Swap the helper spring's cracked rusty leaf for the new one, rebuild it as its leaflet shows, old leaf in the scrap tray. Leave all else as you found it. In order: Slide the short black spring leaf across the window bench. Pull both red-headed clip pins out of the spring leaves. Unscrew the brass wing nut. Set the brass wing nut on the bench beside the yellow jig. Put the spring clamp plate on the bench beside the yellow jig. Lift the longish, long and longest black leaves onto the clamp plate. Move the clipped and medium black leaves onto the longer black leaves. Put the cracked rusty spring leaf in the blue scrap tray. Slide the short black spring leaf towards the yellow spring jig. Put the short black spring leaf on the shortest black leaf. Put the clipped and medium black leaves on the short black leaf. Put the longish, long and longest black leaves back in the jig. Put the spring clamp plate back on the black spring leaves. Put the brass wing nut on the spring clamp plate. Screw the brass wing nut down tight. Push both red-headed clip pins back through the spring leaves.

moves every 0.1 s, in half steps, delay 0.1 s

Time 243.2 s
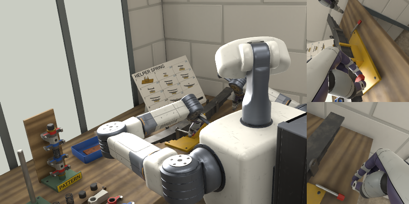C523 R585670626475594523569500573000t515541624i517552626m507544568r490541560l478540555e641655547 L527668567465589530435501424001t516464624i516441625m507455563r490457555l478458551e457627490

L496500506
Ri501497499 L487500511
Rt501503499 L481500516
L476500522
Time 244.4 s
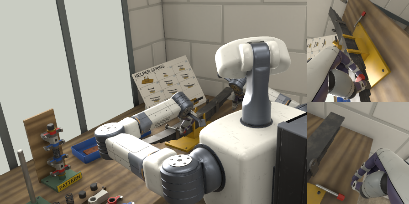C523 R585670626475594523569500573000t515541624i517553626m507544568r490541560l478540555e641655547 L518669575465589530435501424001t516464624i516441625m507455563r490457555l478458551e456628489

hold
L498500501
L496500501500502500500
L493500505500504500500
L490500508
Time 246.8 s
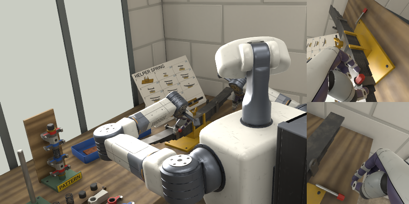C523 R585670626475594523569500573000t515541623i517552626m507544568r490541560l478540555e641655547 L514669578466589531433501425021t515479625i515427626m507457573r490459564l478460558e455628489

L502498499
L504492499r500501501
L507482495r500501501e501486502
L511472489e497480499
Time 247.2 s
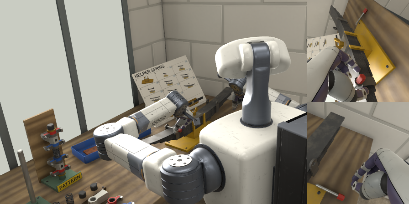C523 R585670626475594523569500573000t515541623i517552626m507544568r490541560l478540555e641655547 L515667578466589531433501425022t515479625i515427626m507456574r490459566l478461559e455627489

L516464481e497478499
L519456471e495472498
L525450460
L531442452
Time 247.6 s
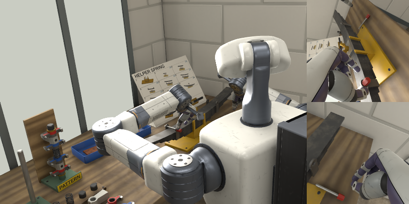C523 R585670626475594523569500573000t515541623i517552626m507544568r490541560l478540555e641655547 L519658572466589531433501425022t515479625i515427626m507456574r490460566l478461559e454621488

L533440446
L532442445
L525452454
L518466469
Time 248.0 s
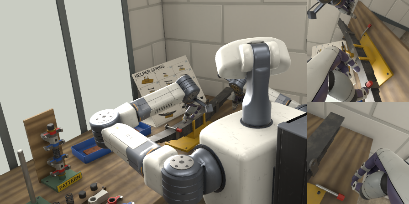C523 R585670626475594523569500573000t515541623i517552626m507544568r490541560l478540555e641655547 L525646561466589532433501425022t515479625i515427626m507456574r490460566l478461559e454615488

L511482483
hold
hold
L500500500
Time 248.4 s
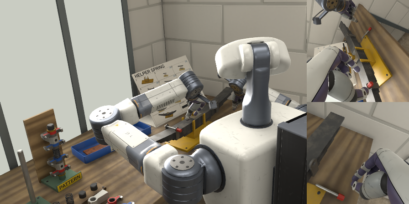C523 R585670626475594523569500573000t515541623i517552626m507544568r490541560l478540555e641655547 L527644559466589531433501425022t515479625i515427626m507456574r490460566l478461559e454613488

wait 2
Rt500497501i499506502m500500501
Rt500485503i498525503m500500502r500500501
Rt499463503i498540501m500500504r500500502l500499501
Rt500455500i499545496m500500505r500498503l501499503
Rt501464497r500498503l500499504
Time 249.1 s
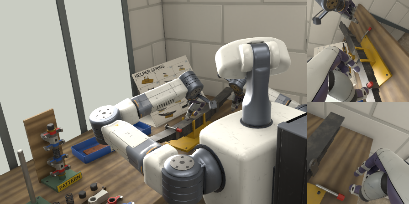C523 R585670626475594523569500573032t514516627i515583629m507544571r490541562l478540556e641655547 L527644559466589531433501425022t515479625i515427626m507456574r490460566l478461559e455613488

Rt501479496r500499503
Rl500500502
Rt500497499r500501501
Rt500507501i500495501r500501501
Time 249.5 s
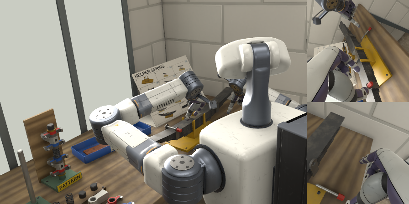C523 R585670626475594523569500573072t515487623i515604624m507544574r490539565l478539560e641655547 L527644559466589531433501425022t515479625i515427626m507456574r490460566l478461559e455613488

R497504499t500514502i500488501
R496510500497500499500t500514501i500488501
R493520498497500497500t500511497i500492498
R491528499496500495500t500510490i500492489
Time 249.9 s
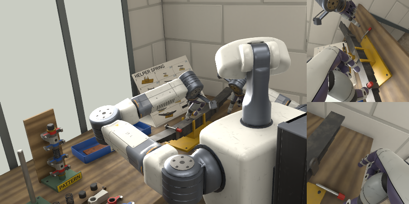C523 R585671626476594522569501573051t515502625i515591626m507544574r490540566l479539560e640656547 L527644559466589531433501425022t515479625i515427626m507456574r490460566l478461559e455613488

R489534500496502495500t500512483i500489483
R489536500496502495500t501509486i501490485
R489534498496502495500t501511491i501490492
R489534498496500495500t501511497i501490498
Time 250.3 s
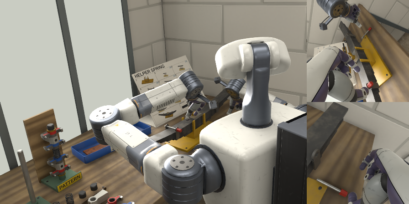C523 R583678626479596520569500572030t516516608i516577609m507544574r490540566l479539560e637658548 L527644559466589531433501425022t515479625i515427626m507456574r490460566l478461559e455613488

R489534498496500495500t500503499i500499499
R489534500496500495500t500503499i500498499m500500499r500500499l500500499
R489534500496502495500t500500499i500497500m500500501r500500501l501500500
R491532499496502495500t500501500
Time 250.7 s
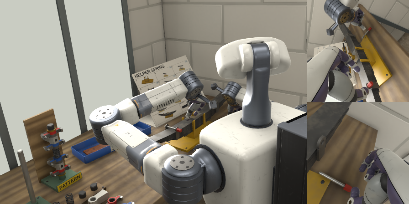C523 R580685625483597517569500572020t517523606i517571607m507544573r490540565l478539559e633661548 L527644559466589531433501425022t515479625i515427626m507456574r490460566l478461559e455613488

R491524499496500495500t500502500i500499500r500500501
R496514500497500497500t500503500i500497499m500500499r500500499l500500499
R497506499t501503500i500499500m499500500r500500499l499500500
Ri500497499m500500499l500500499
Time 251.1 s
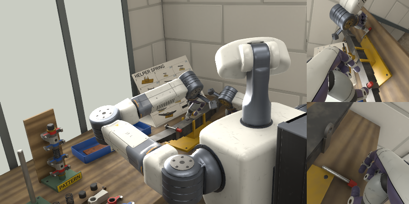C523 R579690625485598514570500572015t517525606i517567607m507544574r490540566l479539559e631662548 L527644559466589531433501425022t515479625i515427626m507456574r490460566l478461559e455613488

Rt500499500i500500501m500500501l500500501
Rt500500501
hold
R500504500t500501500i500501500
R501510502l500500499
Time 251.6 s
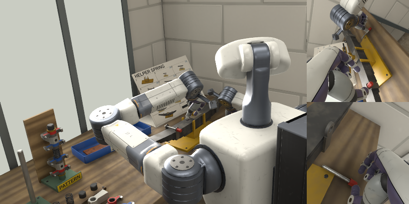C523 R579690625485598514570500572014t517526607i517567608m506544575r490540566l479539560e631662548 L527644559466589531433501425022t515479625i515427626m507456574r490460566l478461559e455613488

R501518502
R500526500500502500500m500500499e503502497
R500528500r500500501
R503524501
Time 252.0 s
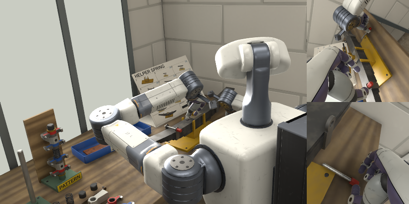C523 R579694625485598514570500571014t517527606i517568608m506544574r490540566l478539559e632663547 L527644559466589531433501425022t515479625i515427626m507456574r490460566l478461559e455613488

R500520500
R500518500
R500514500
R500510500
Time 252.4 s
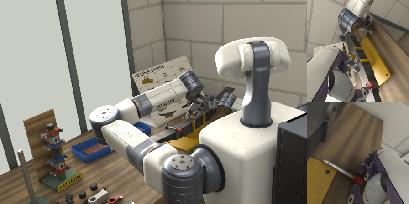C523 R579698625485598515571500571014t517527606i517568608m506544574r490540566l478539559e632664547 L527644559466589531433501425022t515479625i515427626m507456574r490460566l478461559e455613488

hold
R500502500
hold
hold
hold
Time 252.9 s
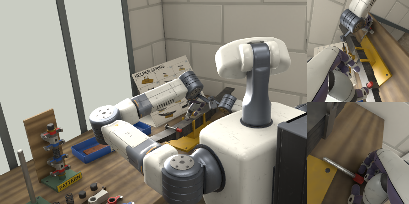C523 R579699625485598515570500571014t517527606i517568608m506544574r490540566l478539559e632664546 L527644559466589531433501425022t515479625i515427626m507456574r490460566l478461559e455613488

hold
R500502500
hold
R500504500
Rt500499500
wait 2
Rt500504500i500495500
hold
Ri500495500
Rt500503500i500495500
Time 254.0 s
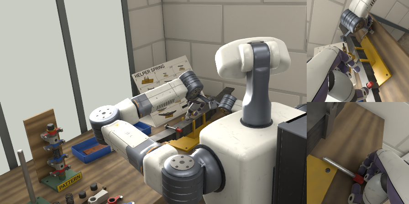C523 R579699625485598515570500571009t517530606i518563608m506543574r490540566l478539559e632664546 L527644559466589531433501425022t515479625i515427626m507456574r490460566l478461559e455613488

R500504500i500495500
Ri500495500
Ri500499500
Rt500502499i500498498r500500499
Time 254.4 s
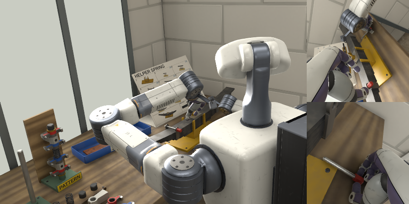C523 R579699625485598515571500571005t517531606i518559608m506543574r490540566l478539559e632664546 L527644559466589531433501425022t515479625i515427626m507456574r490460566l478461559e455613488

Rt501506498i501495497m500500497r500500497l501500497
R500502500t501508497i502492496
Rm500500497r500500497
R500502500t500508497i501492497m500500497r500500497l501500498
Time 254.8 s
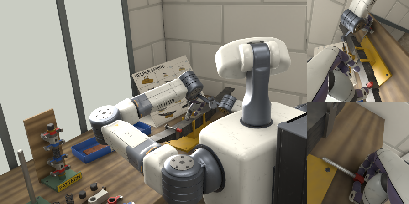C523 R579700625485598514570500571002t518533605i519558606m506544571r490540563l479539557e632664546 L527644559466589531433501425022t515479625i515427626m507456574r490460566l478461559e455613488

Ri500493498m500500497r500500497l500500498
Ri501492497m500500497r500500497l500500498
Rt501508496m500500497r500500497l500500498
R501504502m500500497l500501498
